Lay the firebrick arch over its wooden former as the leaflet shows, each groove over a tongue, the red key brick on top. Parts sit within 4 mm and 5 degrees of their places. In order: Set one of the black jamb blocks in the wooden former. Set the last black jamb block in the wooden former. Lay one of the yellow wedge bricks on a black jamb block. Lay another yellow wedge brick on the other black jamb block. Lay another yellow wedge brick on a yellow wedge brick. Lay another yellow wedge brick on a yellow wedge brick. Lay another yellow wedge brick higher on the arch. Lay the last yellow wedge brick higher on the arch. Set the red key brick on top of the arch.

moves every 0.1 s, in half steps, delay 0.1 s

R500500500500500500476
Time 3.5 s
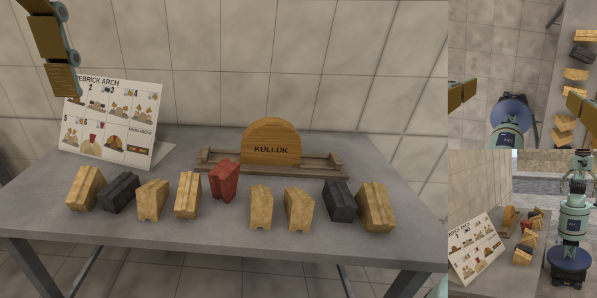C532 R447527305500600500511500599176e554395287

R497510510500496500500
R493526527500488500460
R487546549500480500460
R483558563500474500460
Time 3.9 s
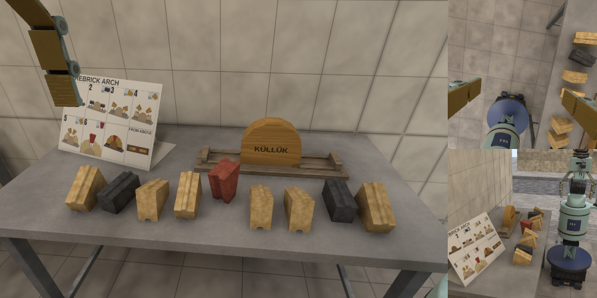C532 R446531310500600500503500600149e550397289

R478566572500468500460
R477572580502464500460
R477574584502460502462
R476578586502460502462
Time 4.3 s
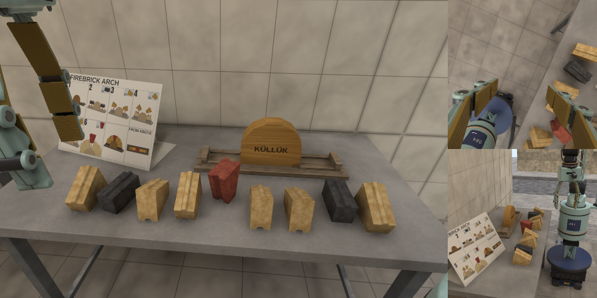C532 R441546326501600498478502597091e539402298

R476578586504460502500
R475580586504460502500
R476578586504458502500
R474580590504458502500
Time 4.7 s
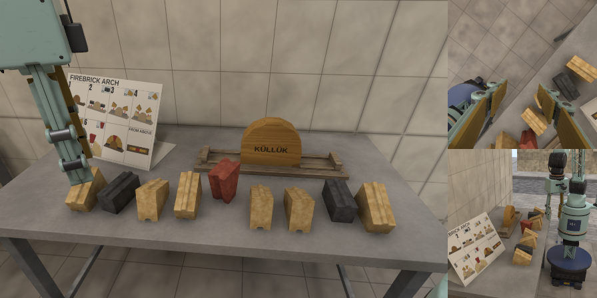C532 R437562344501600498450502587067e526410309

R476580588504458504500
R476580586504460504500
R476580588504460504500
R474580588504460502500
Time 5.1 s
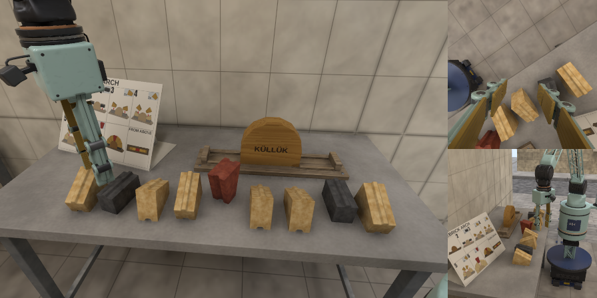C532 R432578361501600498427502569067e514421322

R476578586506460503500
R479574580506462503500
R482568572504466504500
R483562567504472504500
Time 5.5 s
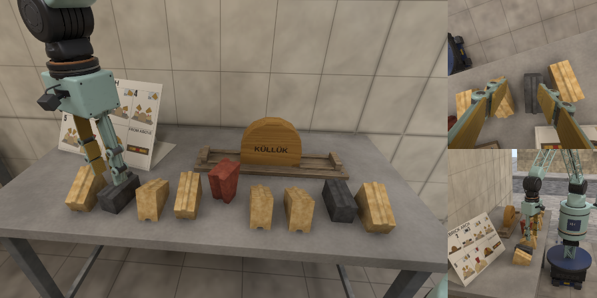C532 R428594378501600498412502547067e505433334

R488548553504478502500
R492534537504486502500
R498520522504492502500
hold
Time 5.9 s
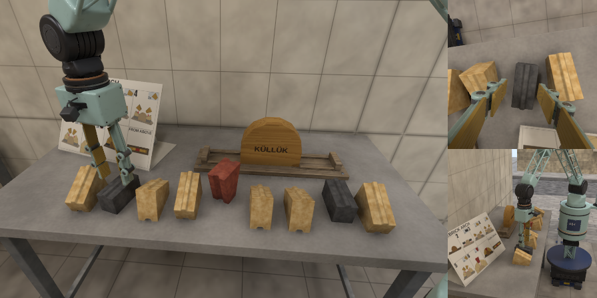C532 R426602386501600499407501536067e501440341

hold
R498498500
hold
R498508500
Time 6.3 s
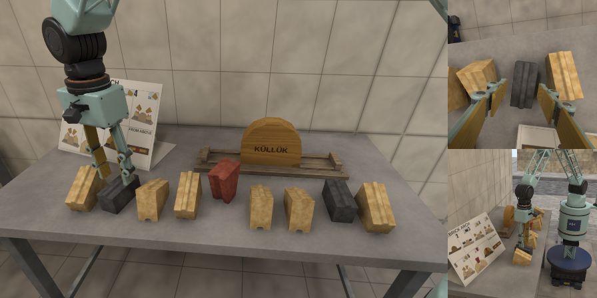C532 R426602386500600500407500536067e501439340

R498518502
R498534502
R500546502
R500552500
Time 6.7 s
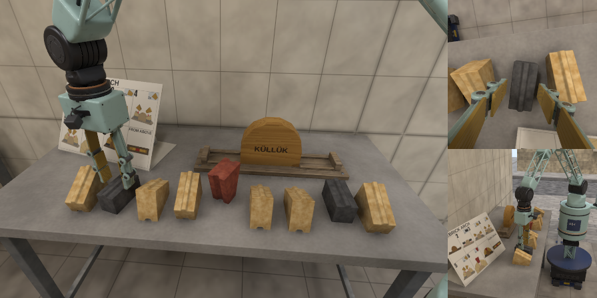C532 R426606386500600500407501536067e500441341

R500548500
R500536500
R500526500502500502473
R498516500
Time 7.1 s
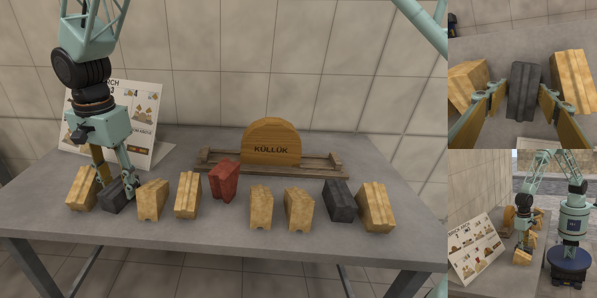C532 R426616387500600500407500536067e496447344

R496506500
R496502502
hold
hold
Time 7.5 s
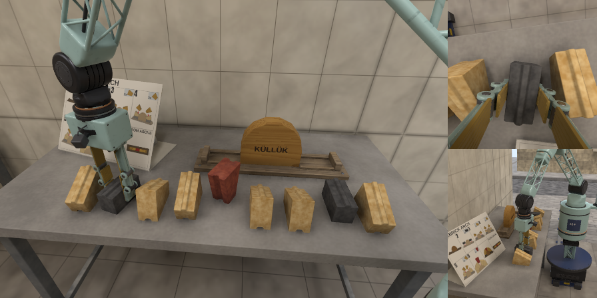C532 R425617386500600500407500536054e495447344

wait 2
R502486518498512498500
R508470537498524498500
R516450554496534498500
R524434559498538498500
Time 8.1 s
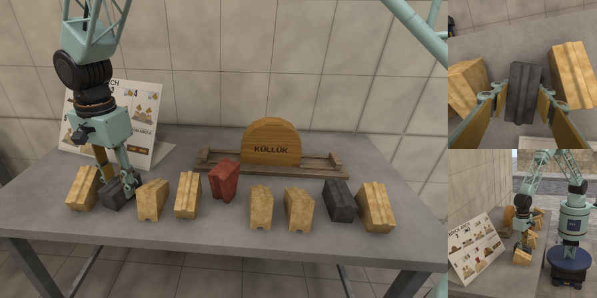C532 R426614391502600499411502546054e498447347

R535432564500542496500
R547438566501542494500
R565450566499540492500
R580456563497540492500
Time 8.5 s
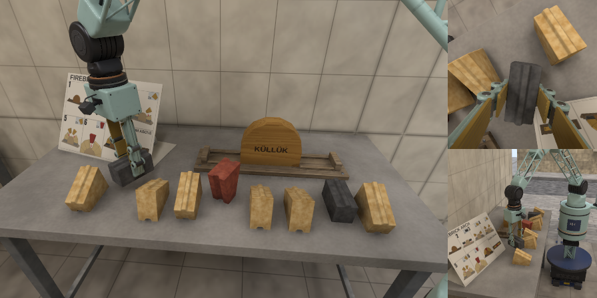C532 R433603402504600497426505567054e504444351

R592464560499540492500
R600472557499538490500
R605482554499538488500
R607486552500538486500
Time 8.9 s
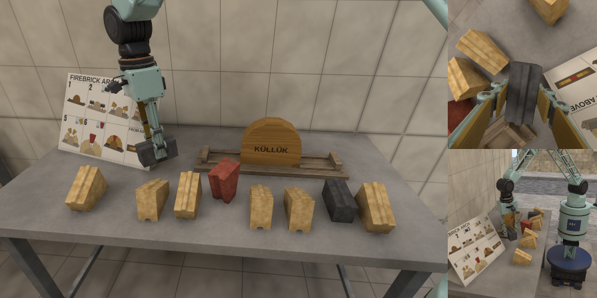C532 R454596416508599493451510587054e517439360

R609490550500538484500
R609492548500538484500
R608496544500540484500
R606496542502538484500
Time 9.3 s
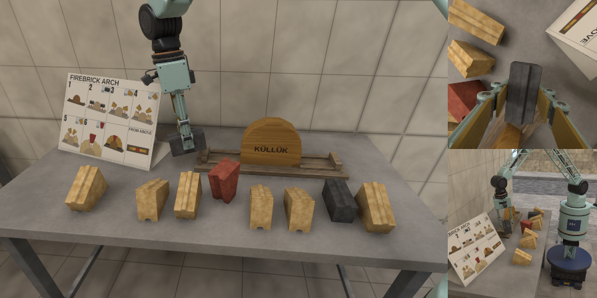C532 R476596426514598489479514597054e526438368

R596498539502538484500
R585496533502536484500
R562496525502528486500
R540496517503518490500
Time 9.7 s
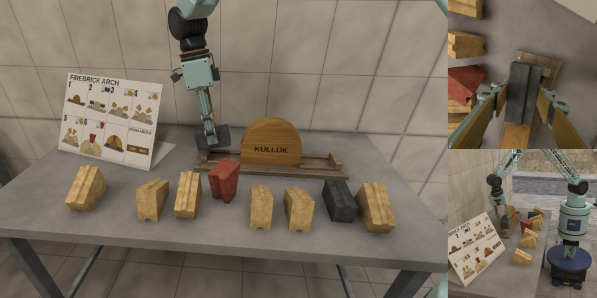C532 R495596433520597484507515599054e533439374

R521496508503510492500
hold
hold
hold
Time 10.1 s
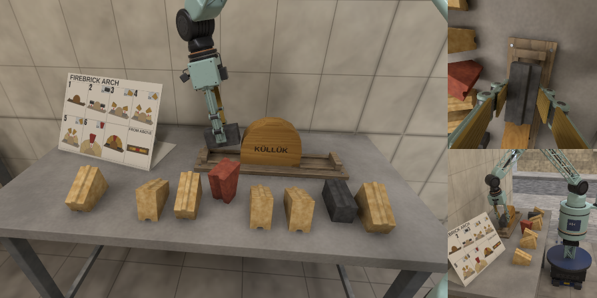C532 R499596435522596484514513598054e533439375

R498508502500498500500
R496520502
R498530502500498502500
R500526500499500506500
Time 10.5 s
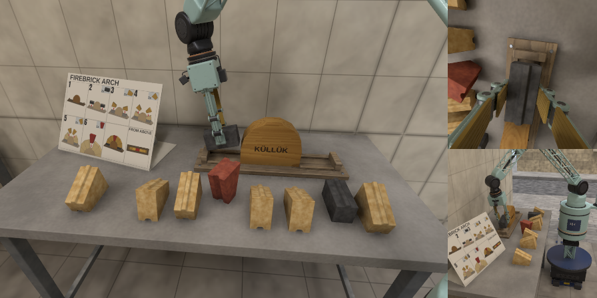C532 R499599435522596484513513598054e532441376

R506522499502500516500
R506520499501500526500
R506524499503500530500
R506530501501500526500
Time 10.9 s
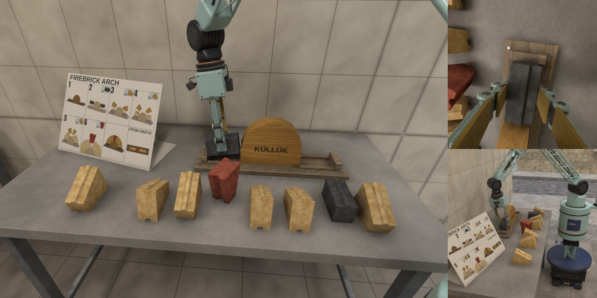C532 R501606435508599486511513599054e540438378

R503522506500500514500
R501510512
R495506506512500499500
R494508495524500499500
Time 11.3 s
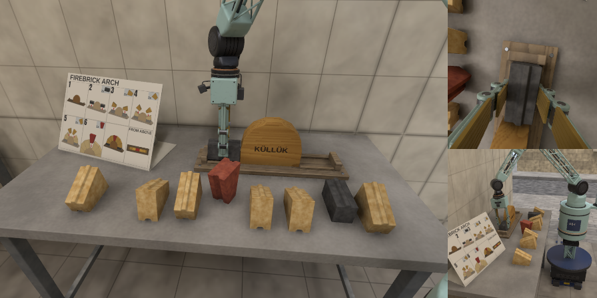C532 R501611436499599486510514599054e542438379

R495504489526500501500
R495506493510498499529
R496506498498498500500
hold
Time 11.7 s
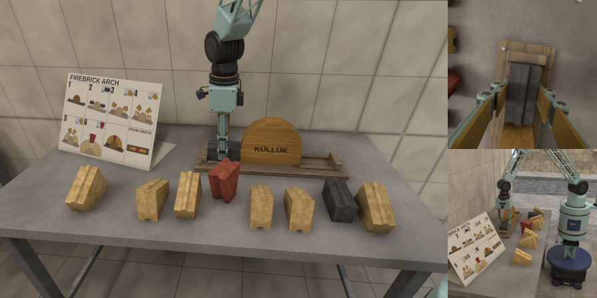C532 R501612434500600502510498600057e540434374

hold
hold
hold
hold
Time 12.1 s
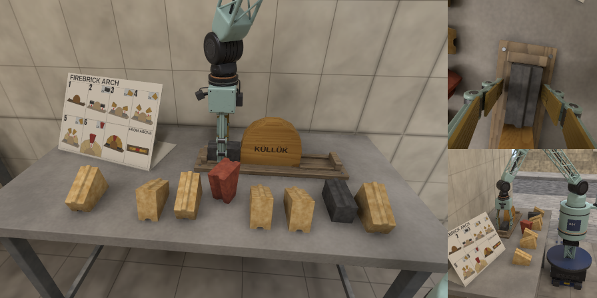C532 R501613434500600501509499600083e540434374

hold
R506474499
R515448496498500498500
R526420485498498496500
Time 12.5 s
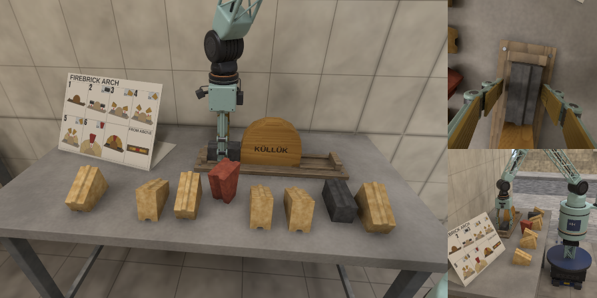C532 R502608434500600500509500600083e542431372

R531414477499498494519
R536408462499498494500
R539408452499498492537
R545414441497496490500
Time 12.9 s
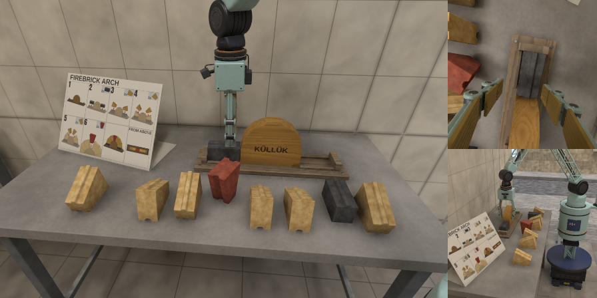C532 R509590427503600501508499600095e550419359

R550418433497496488535
R556430430495498487500
R560442428495498487500
R570464429495498487500
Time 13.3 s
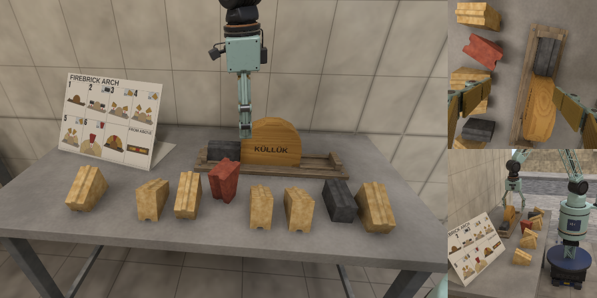C532 R520575413509600501505499600130e559408343

R576480428495500487500
R584504431495502489500
R590522435495502489500
R593540440495502487500
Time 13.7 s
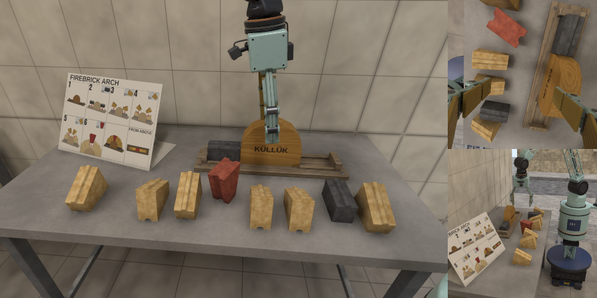C532 R536575399515599500506499600130e566402334

R593550444495502487500
R592558448497504490500
R594560452499504490500
R589564455499504490500
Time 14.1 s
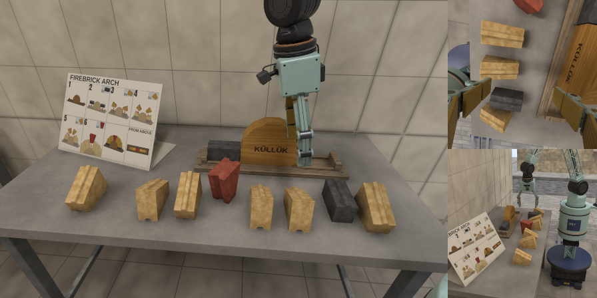C532 R555586388520598499508500600130e569402337

R587564457499504492500
R579560462499504492500
R568552467
R549542475
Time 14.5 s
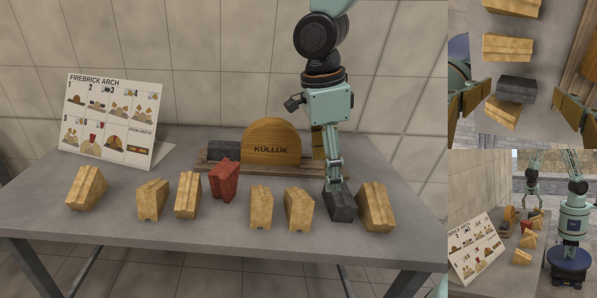C532 R571598380524597497510500599130e570406345

R536528484500500496500
R517512490
hold
hold
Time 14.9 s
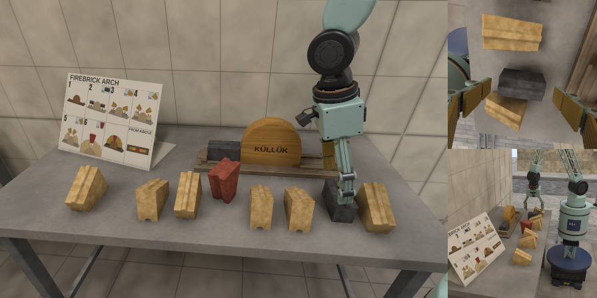C532 R576602378525597498510500600130e570407348

hold
R506518501
R514534500
R518550500
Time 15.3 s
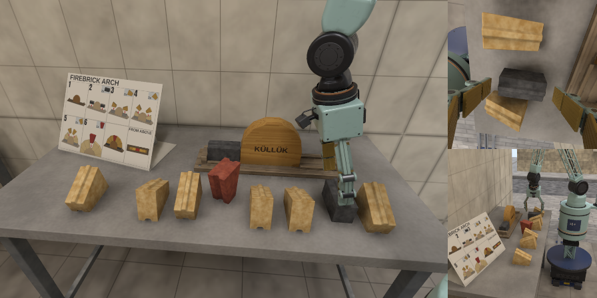C532 R577604378526597498510500599130e569408350

R516552498
R512552499
R510542499500500500469
R506524499
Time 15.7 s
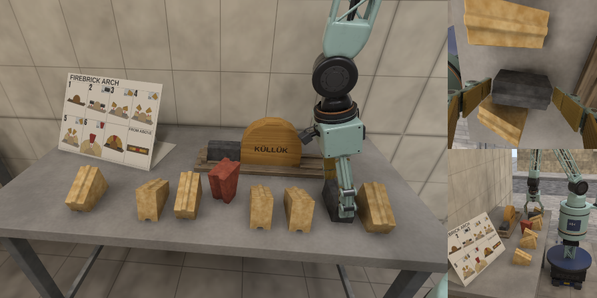C532 R580616378526597497510500599130e565417364

R502508500
R500500500
hold
hold
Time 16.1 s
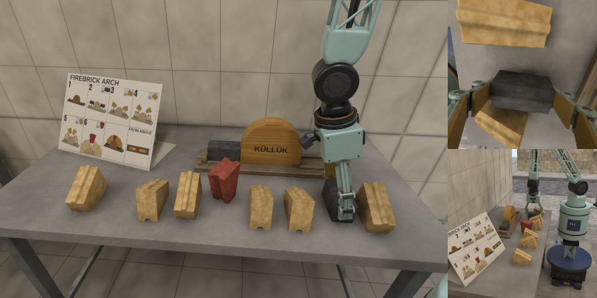C532 R580617378526597497510500599112e565418366

hold
hold
R494488513502492500500
R487476525500484500500
R482468532500482500500
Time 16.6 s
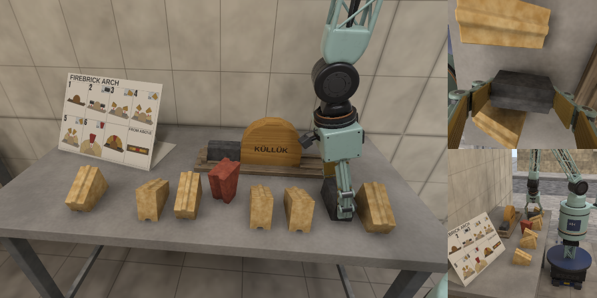C532 R579615380526597498505500600112e565417364

R480470536500482500500
R483472530502484500500
R485480523502488500500
R493488511
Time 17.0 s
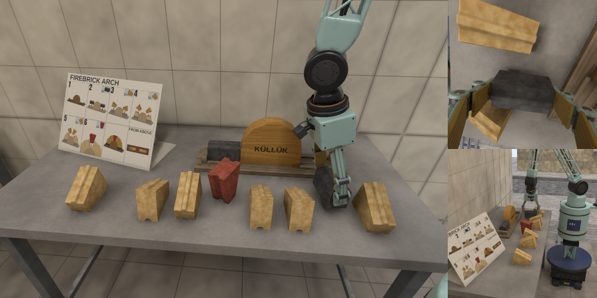C532 R576611386525597501494500600112e566414360

hold
hold
hold
R498504498500498498500
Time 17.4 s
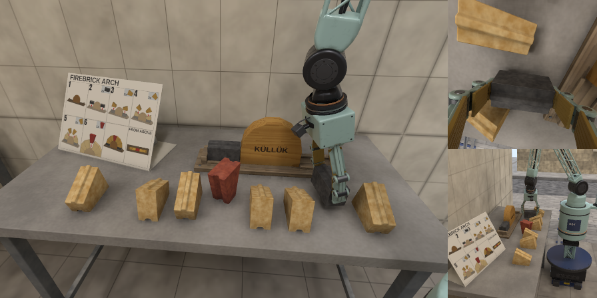C532 R576611387525597502493500600112e566414360

R498512498
R498518498
R500516498
R498512500
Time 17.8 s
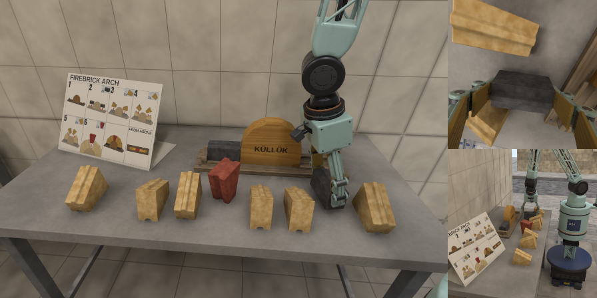C532 R576615387526596502492500600112e563418364

R500508500
R500504500
R500508498500500500518
hold
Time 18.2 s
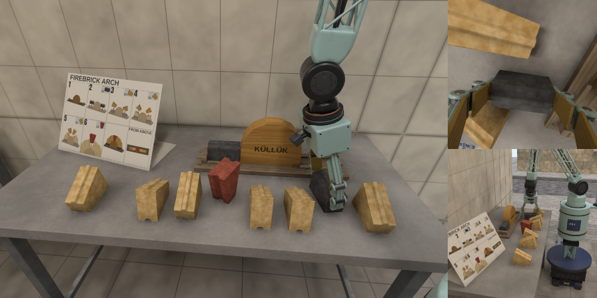C532 R576617387526597502492500600112e562419366

R500504500
hold
hold
hold
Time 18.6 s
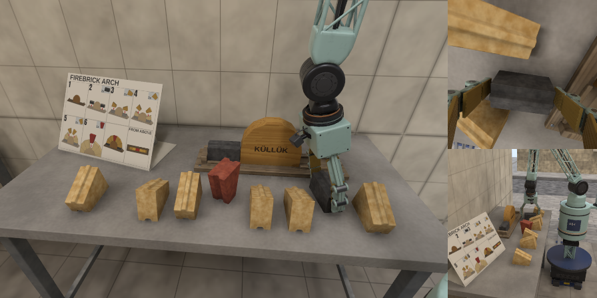C532 R576617387526597502492500600130e562420366

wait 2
R502486502504510504500
R502472502505520507500
R502460500507528509500
R500460500507534509500
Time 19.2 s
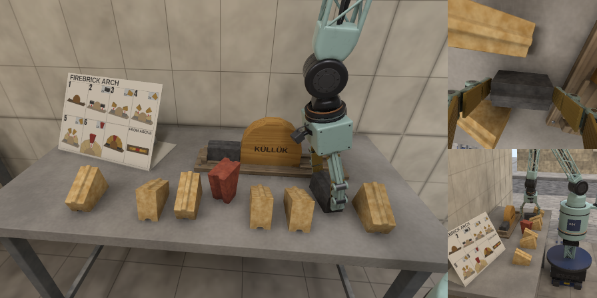C532 R576615387524597502499498600130e565417364

R502460498505538509500
R502462498505538511500
R500466498505538511500
R502468496505540509500
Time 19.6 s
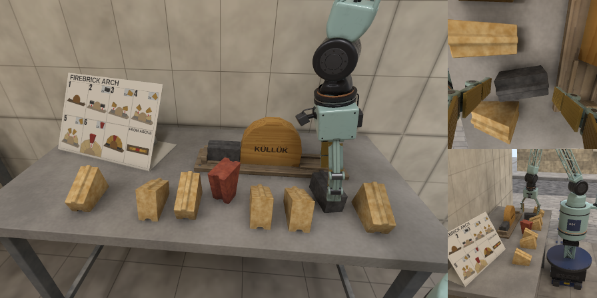C532 R576605387517598502528494596130e575408353

R502474500505540509500
R502478502503540508500
R502484502503540508500
R500488502503540506480
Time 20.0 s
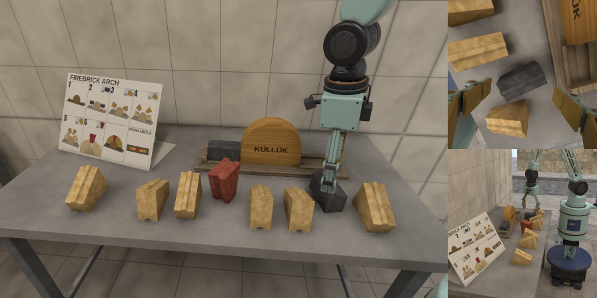C532 R576600387511599501555493583130e580405347

R502492500503540506500
R502494502503540506460
R502498502501540506500
R498502502501540506460
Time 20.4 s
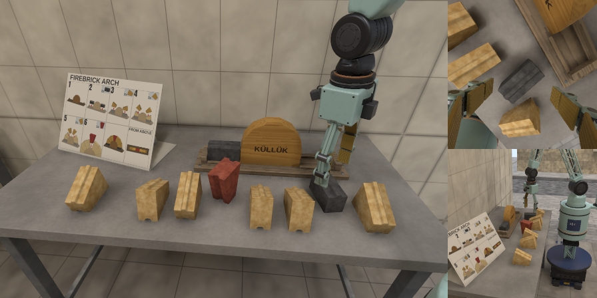C532 R577598387507600501577494563109e583404346

R500506500501540506468
R500506498502540504500
R500506500502540504500
R500506500502538504500
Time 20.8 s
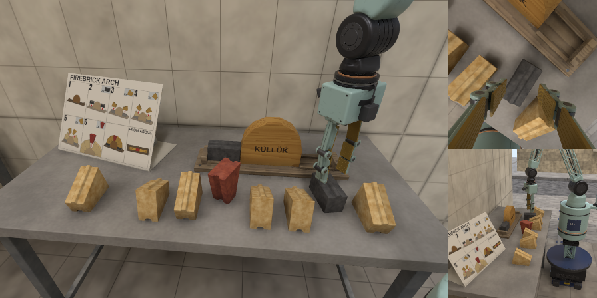C532 R577599387504600500592496538069e584404347

R502506500501536506500
R500508500499534506500
R500506500500526504500
R500506500500516502500
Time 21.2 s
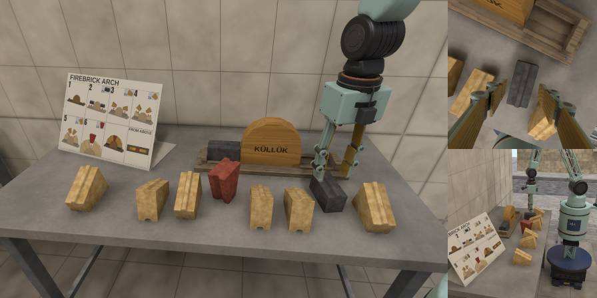C532 R577601387500600500599500514069e586405349

R500502498500508500500
hold
hold
hold
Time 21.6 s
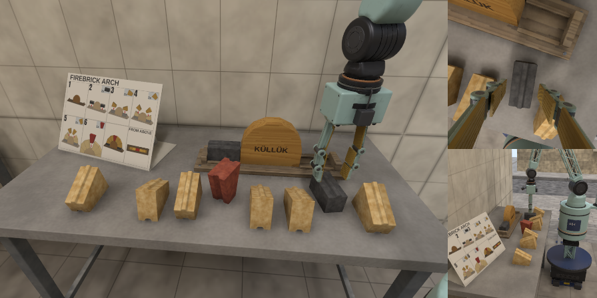C532 R577601387500600500600500508069e586405350

R500518500
R500536500
R500554502
R500556498
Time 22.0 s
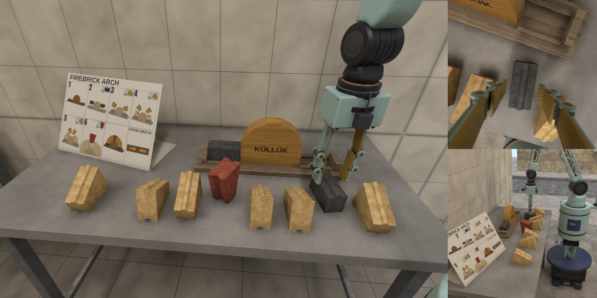C532 R577606387500600500600500508069e584409357

R500552500
R500542500502500500471
R500524500
R500512500
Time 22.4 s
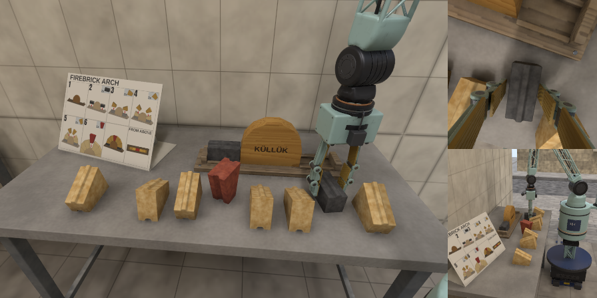C532 R577616387500600500600500508068e581416367

R500502500500500500500
hold
hold
hold
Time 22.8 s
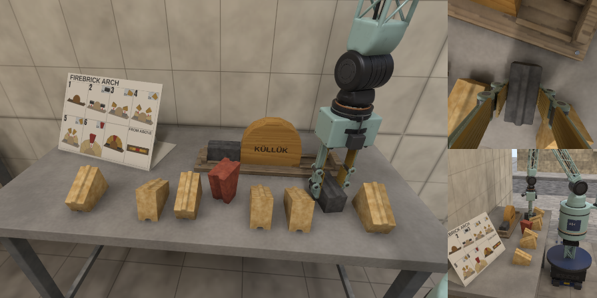C532 R577617387500600500600500508054e581416367

hold
R498488502500490502500
R497474506498478504500
R497460510497468506500
R498456518499464508500
